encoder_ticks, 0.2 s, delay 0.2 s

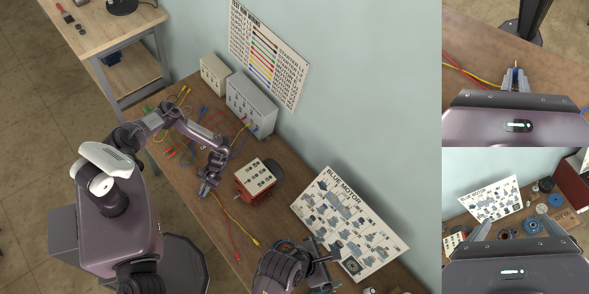R joints 126 61 -104 110 -72 -10 138, 592 -272 525, 68 0 -73, 0 -100 0, 110. L joints 45 44 -86 70 -70 10 -31, 320 225 16, -44 -36 -83, -64 77 0, 11. Torso joints 888. Base. Camera 251 -364 1520, 13 47 -87, 96 -26 0
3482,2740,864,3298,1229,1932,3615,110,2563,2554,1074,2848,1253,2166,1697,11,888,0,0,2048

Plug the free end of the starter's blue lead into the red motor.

3482,2741,864,3299,1229,1932,3615,110,2567,2566,1080,2870,1245,2164,1707,0,888,0,0,2048
